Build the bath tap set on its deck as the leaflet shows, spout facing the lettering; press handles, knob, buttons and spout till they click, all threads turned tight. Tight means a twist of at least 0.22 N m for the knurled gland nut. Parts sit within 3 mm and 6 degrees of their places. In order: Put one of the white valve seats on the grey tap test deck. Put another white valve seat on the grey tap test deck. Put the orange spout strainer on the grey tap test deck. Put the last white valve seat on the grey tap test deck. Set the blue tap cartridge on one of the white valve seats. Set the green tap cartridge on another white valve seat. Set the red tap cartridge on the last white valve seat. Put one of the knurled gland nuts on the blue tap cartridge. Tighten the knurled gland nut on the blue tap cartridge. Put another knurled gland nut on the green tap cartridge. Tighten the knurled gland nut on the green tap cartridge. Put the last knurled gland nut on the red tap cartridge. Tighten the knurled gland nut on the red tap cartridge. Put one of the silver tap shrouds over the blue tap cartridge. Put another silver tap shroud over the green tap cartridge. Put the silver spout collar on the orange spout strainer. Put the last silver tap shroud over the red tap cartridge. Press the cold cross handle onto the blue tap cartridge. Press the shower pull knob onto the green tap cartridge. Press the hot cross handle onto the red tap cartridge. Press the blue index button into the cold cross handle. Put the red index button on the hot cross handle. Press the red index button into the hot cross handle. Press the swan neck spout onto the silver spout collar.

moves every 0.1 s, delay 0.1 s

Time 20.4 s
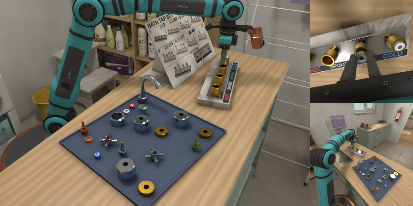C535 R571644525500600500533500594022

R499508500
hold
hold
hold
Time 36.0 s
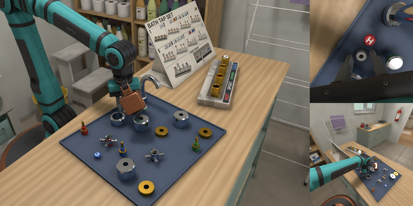C535 R469662461500600500598500517038

hold
hold
R500499500500500500462
hold
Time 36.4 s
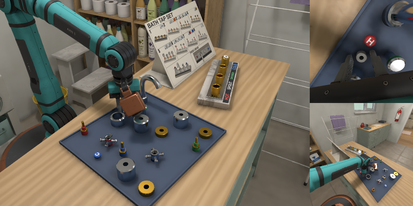C535 R469663461500600500598500517038

hold
R499499501
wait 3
R499484500
R499468500
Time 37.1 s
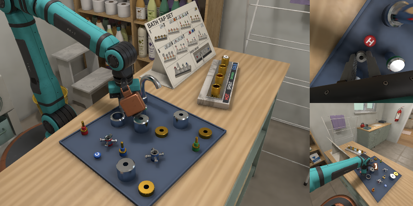C535 R469663461500600500598500517022

R499447500
R499432501
R500421501
R503416502500499500500
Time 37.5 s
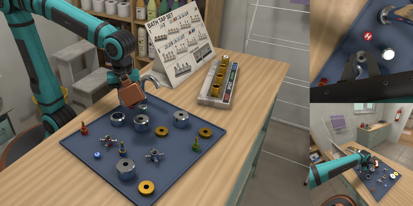C535 R469650460500600500598500517022

R516421505500496501500
R532432509500492501500
R552458514500486501500
R568482518501480500500
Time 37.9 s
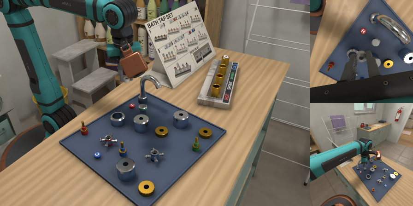C535 R473625462500600500598500521022

R577503521501474500500
R581514522501470500500
R582519523501468499500
R582521523501467499500
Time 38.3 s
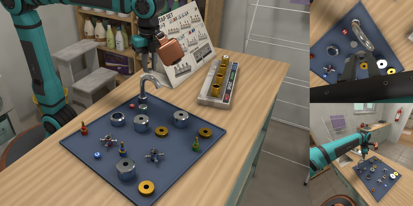C535 R495622467499600500590501544022

R582521524501466499500
R582521524500466499500
R582522523500467499500
R581522523501469499500
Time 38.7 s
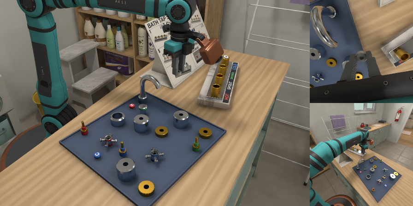C535 R521628473499600500568501573022

R578523522501473499500
R572525521501477499500
R557527516500484499500
R540527512500490499500
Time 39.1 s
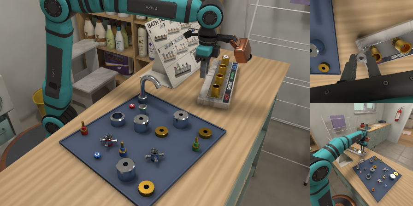C535 R546635480499600500542500591022

R523520507
hold
R504503502500499500500
R500501501500499500500
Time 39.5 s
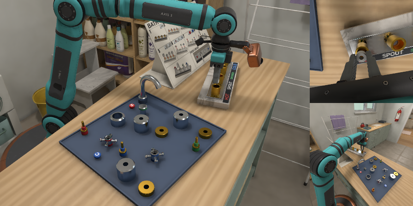C535 R556642482500600500534500594022

hold
hold
R500504500
R500509500
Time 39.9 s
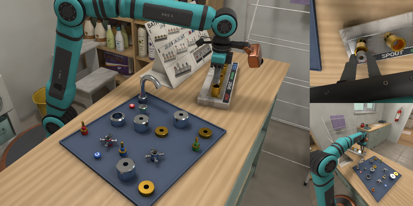C535 R556643483500600500533500594022

R500513500
R500513500
hold
hold
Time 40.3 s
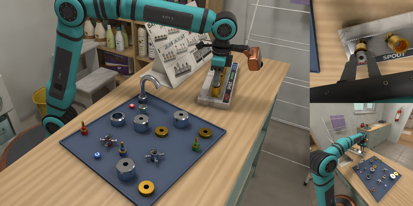C535 R557646482500600500533500594022

hold
hold
R499499501500500500516
hold
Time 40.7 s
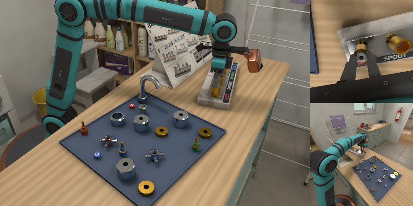C535 R557648482500600500533500594022

hold
hold
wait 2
R493489495
R485480487
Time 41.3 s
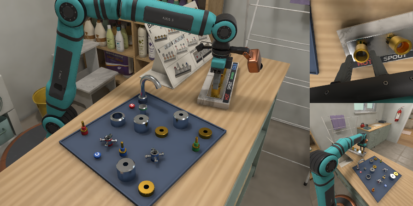C535 R557648482500600500533500594038

R469477473
R454482460
R443489450
R438493446
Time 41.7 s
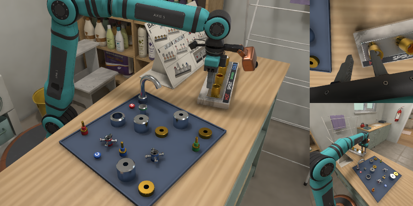C535 R547642474500600500533500594038

R436496444
R435497443
R434498443499501500500
R434498443
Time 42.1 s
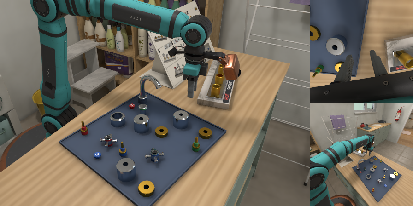C535 R527641456500600501533499594038

R434498443
R434498443
R434497443
R434497443
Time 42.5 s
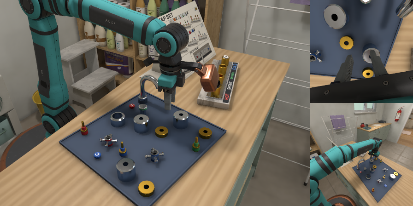C535 R507641438501600500534499594038

R434497443
R435498443500501501500
R437500445
R441503449
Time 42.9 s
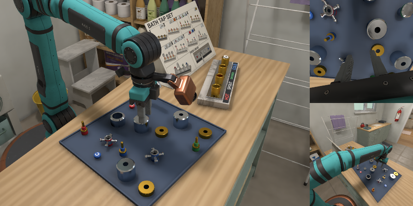C535 R486640420501600501535499594038

R453509459
R466514471
R480513483
hold
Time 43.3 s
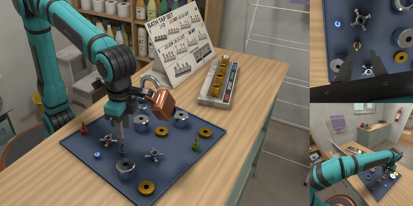C535 R472643407500600501535499594038

hold
hold
hold
hold
R500515501499500500494
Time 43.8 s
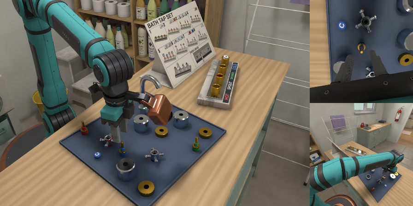C535 R470645406500600501535500594038

R500530501
R500539501
R500537501
R500524501
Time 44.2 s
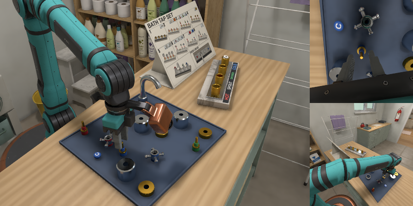C535 R471654406499600500535500594032

R499513501
hold
hold
hold
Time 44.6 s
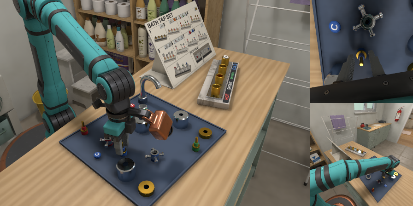C535 R471659406500600500535500594032

hold
R499499501500500500468
hold
hold
hold
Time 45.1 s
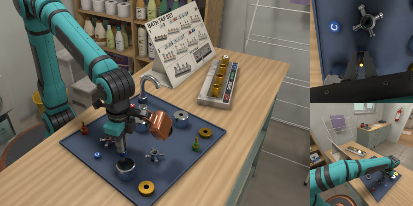C535 R470659406500600500535500594013

hold
hold
hold
hold
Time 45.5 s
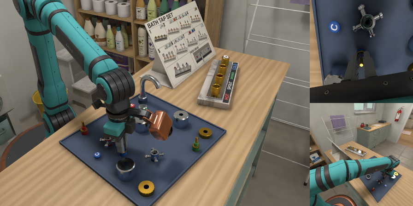C535 R470659406500600500535500594012

R500484501
R502469504
R510453515
R521448529
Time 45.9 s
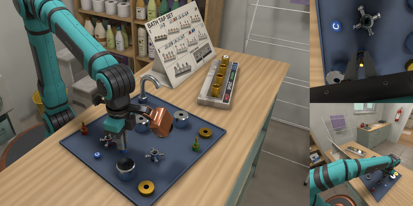C535 R471654406499600500535500594013

R533456546
R542469558
R548483566
R551490569
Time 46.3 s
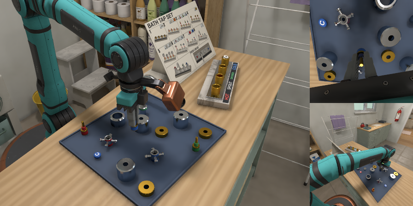C535 R482641420499600499535501594013

R551494571
R551495571501499499500
R551495571
R552495571
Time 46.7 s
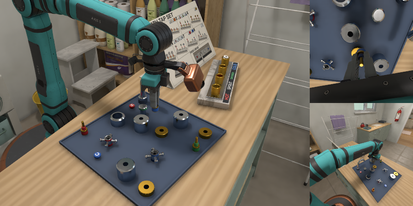C535 R498639442499600499535501594013

R553495571
R553495572
R552496572
R552495572
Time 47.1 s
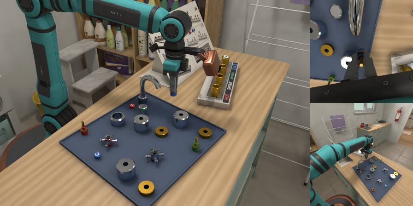C535 R515638463499600499534501594013

R552496572
R553496571
R552496571
R552496571
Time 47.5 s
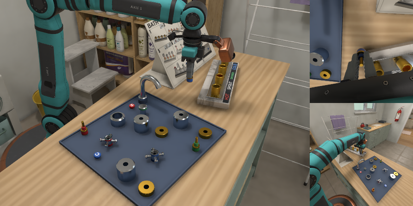C535 R532637485499600499534501594013

R552495571
R553495571
R553496571
R553496571
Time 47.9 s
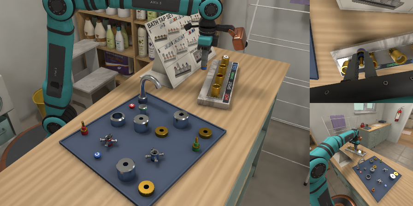C535 R549635507500600499534501594013

R552496571
R552496571501499500500
R550499568
R547502563
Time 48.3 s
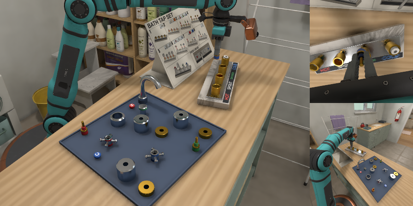C535 R566634529499600500534501594013

R537509550
R526513536
R515512521
hold
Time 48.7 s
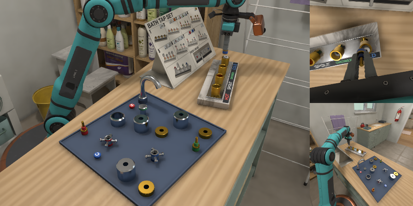C535 R578637545499600500533500594013

R502502503500500499500
hold
hold
hold
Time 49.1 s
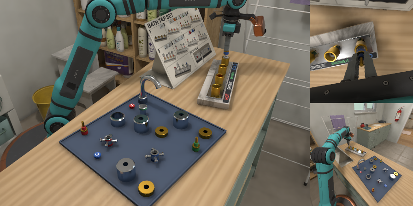C535 R579639547500600500533500594013

R500504498
R500509498
R500514498
R499515499
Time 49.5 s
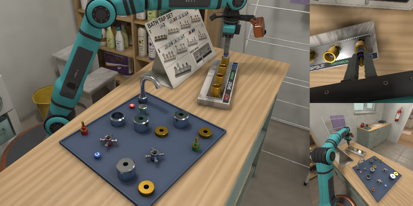C535 R579640546500600500533500594013

R499513499
R499511499
R499510499
R499507499
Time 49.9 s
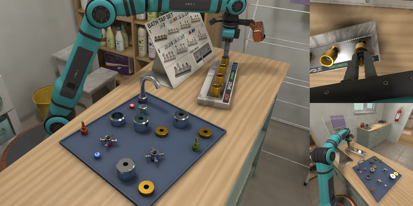C535 R579645546500600500533500594013

R499504499
hold
hold
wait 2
R499499500500500500515
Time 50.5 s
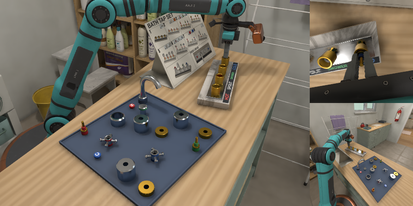C535 R579647546500600500533500594013

hold
hold
hold
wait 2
R499484499500500500504
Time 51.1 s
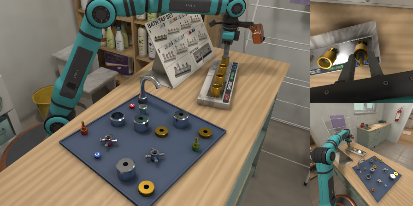C535 R579647546500600500533500594028

R499468498
R497447492
R493437482
R485444462
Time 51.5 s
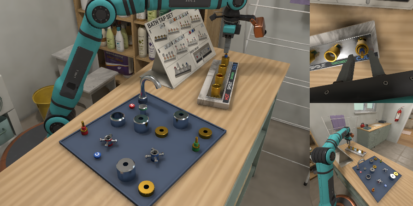C535 R579637545500600500533500594032

R478460442
R473480428
R470496421
R470505419
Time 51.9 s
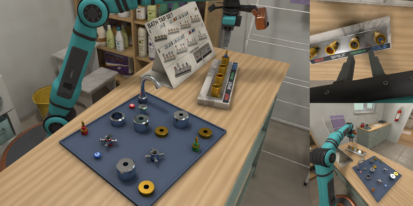C535 R573625528500600500533500594032

R469509418
R469509417
R469509417
R468509417499499500500
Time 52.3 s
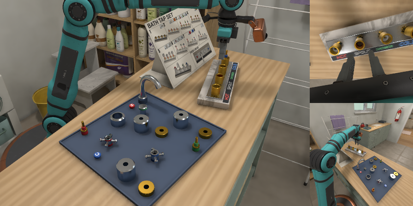C535 R563628502500600501533499594032

R468510418
R469510418
R469510418
R469510418
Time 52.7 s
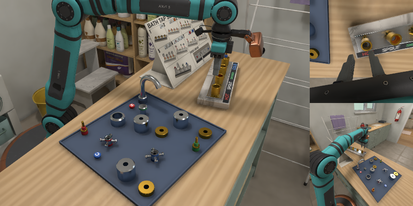C535 R553631476500600500532500595032

R469509418
R469509418
R469510419
R469510419500499500500
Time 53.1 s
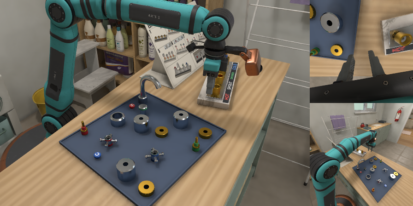C535 R543635450500600501532499595032

R469510419
R470511421
R473513427
R478518443
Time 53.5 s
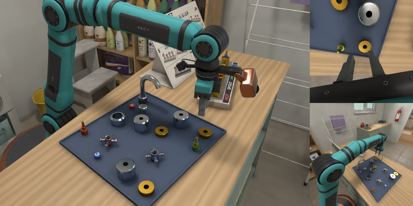C535 R534638424500600501532499595032

R484520460
R490516478
R495508489
hold
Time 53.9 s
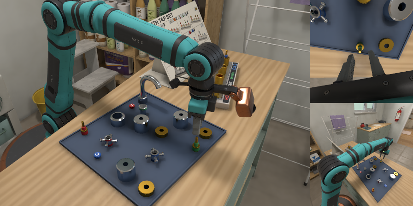C535 R529644411500600501532499595032

R499500500499500500500
hold
hold
R500515501
